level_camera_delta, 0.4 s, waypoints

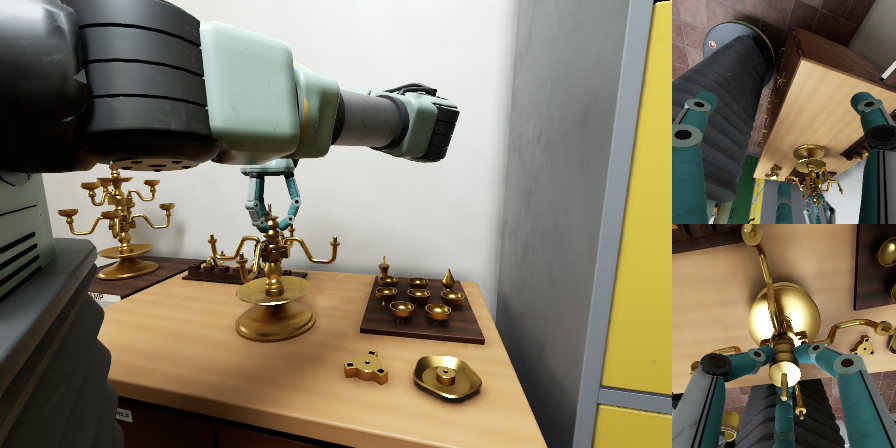R -124 103 586, 0 100 -1, 59 -1 -80, 25, tips 0 -20 146, 18 10 146, -18 11 146. L -576 46 440, 31 95 1, -52 15 84, 142, tips 0 82 147, 71 -41 147, -71 -41 147. Base. Camera 1198, 0 18 98, 100 2 0

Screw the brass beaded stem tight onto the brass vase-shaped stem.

R500499499500630499485t500519490i476486485m523486486 L500500500 B500500500
